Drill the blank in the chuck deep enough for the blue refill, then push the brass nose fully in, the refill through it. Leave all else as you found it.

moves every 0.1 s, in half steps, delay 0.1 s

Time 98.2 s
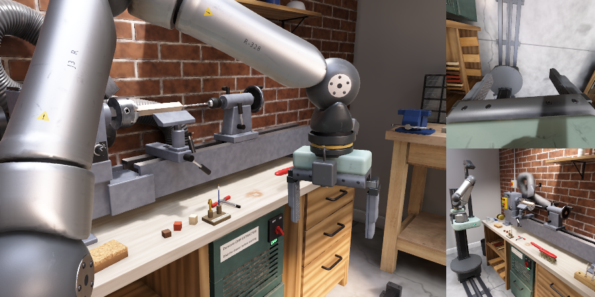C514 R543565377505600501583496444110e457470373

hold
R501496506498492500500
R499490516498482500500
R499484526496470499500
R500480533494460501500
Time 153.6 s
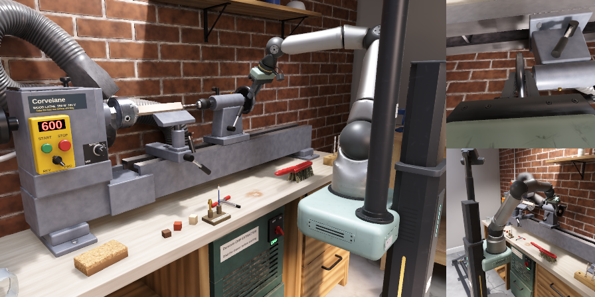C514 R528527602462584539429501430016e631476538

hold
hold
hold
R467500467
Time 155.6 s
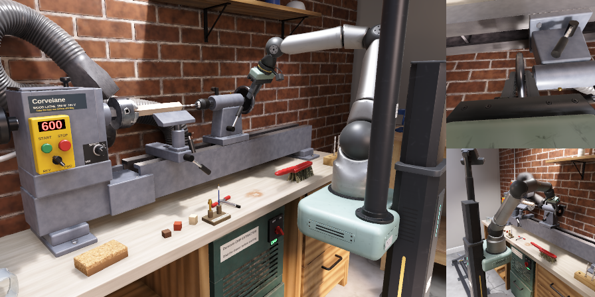C514 R527527601462584539429501430016e630475538

R467500467
hold
hold
hold
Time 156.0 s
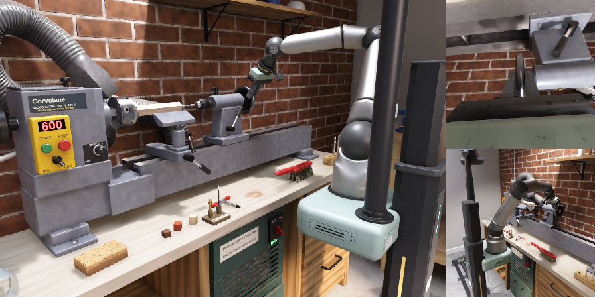C514 R527527601462584539429501430016e630475538

R467500467
hold
hold
hold
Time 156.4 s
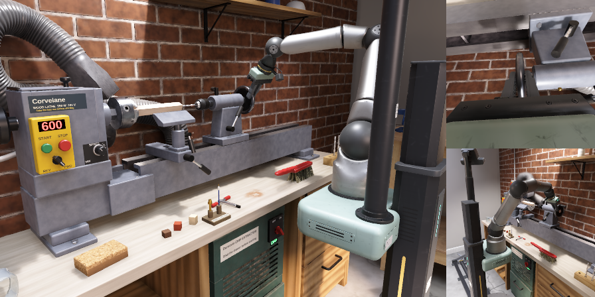C514 R527527601462584539429501430016e630475538

R467500467
hold
hold
hold
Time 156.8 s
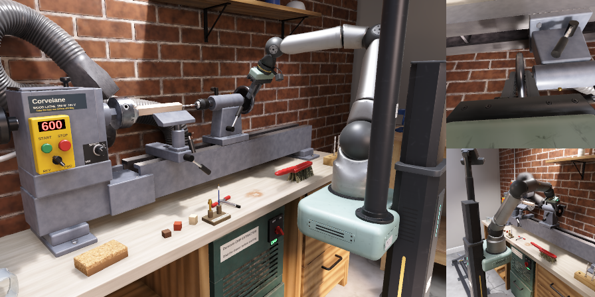C514 R527527601462584539429501430016e630475538

R467500467
hold
hold
hold
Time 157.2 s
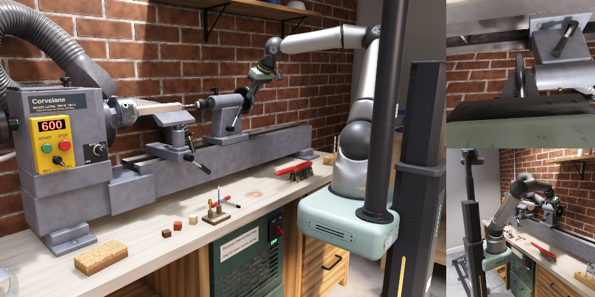C514 R527527601462584539429501430016e630475538

hold
R467500467
hold
hold
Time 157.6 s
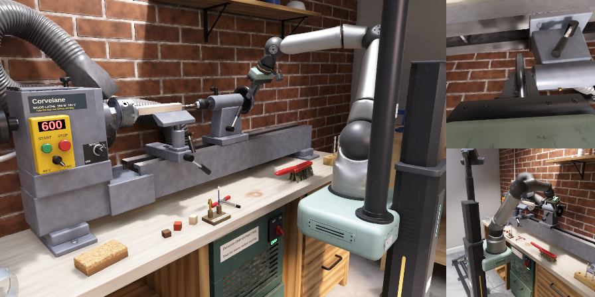C514 R526527600462584539429501430016e630475538

hold
R467500467
hold
hold
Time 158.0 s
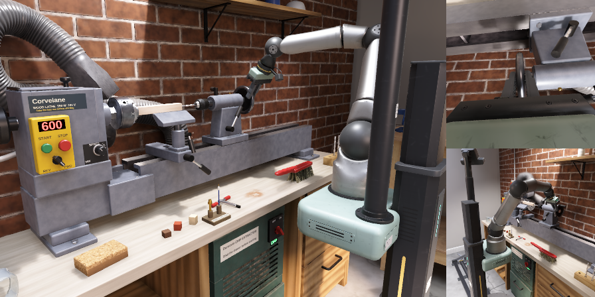C514 R526527600462584539429501430016e630475538

hold
R467500467
hold
hold
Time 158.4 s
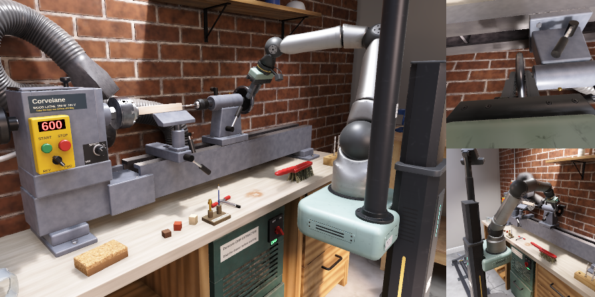C514 R526527600462584539429501430016e629475538

R467500467
hold
hold
hold
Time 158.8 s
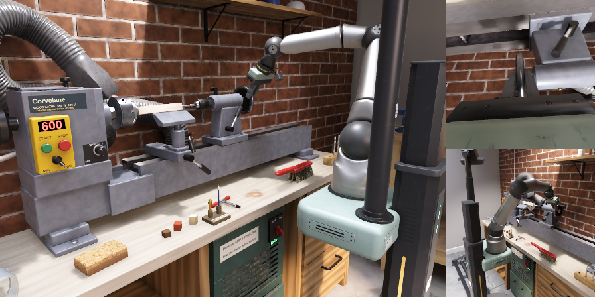C514 R526527600462584539429501430016e629475538

R467500467
hold
hold
hold
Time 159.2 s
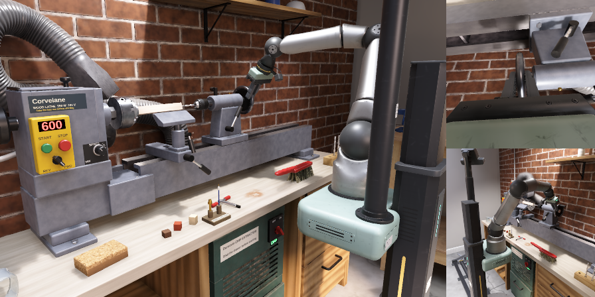C514 R526527600462584539429501430016e629475538

R467500467
hold
hold
hold
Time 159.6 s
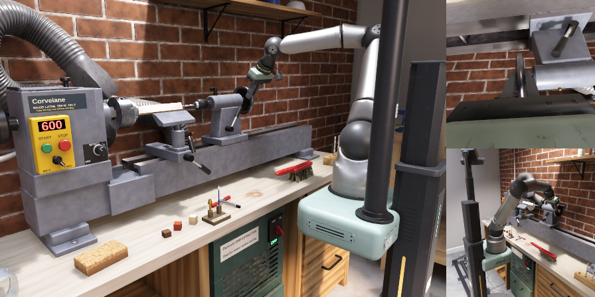C514 R526527600462584539429501430016e629475538

R467500467
hold
hold
R467500467
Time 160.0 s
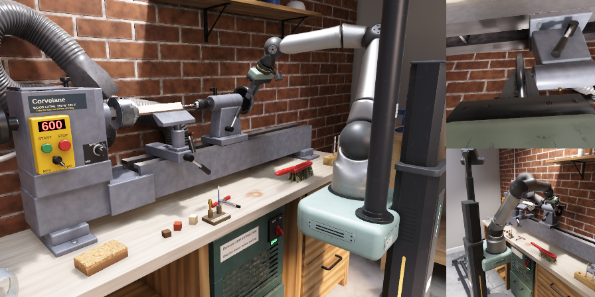C514 R526527600462584539429501430016e629475538

hold
hold
hold
hold
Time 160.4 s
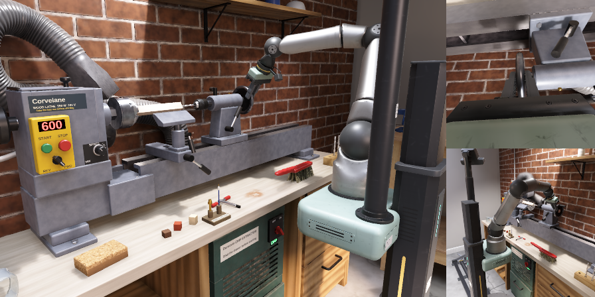C514 R526527600462584539429501430016e629475537

R467500467
hold
hold
hold
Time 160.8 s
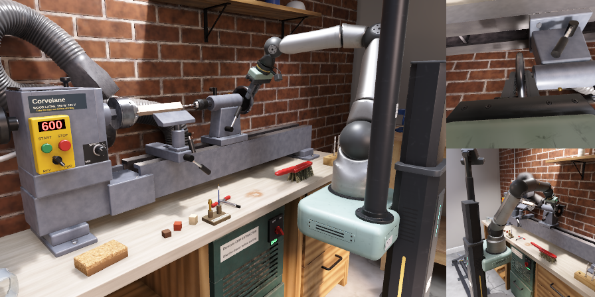C514 R525527599462584539429501430016e629475537

R467500467
hold
hold
hold
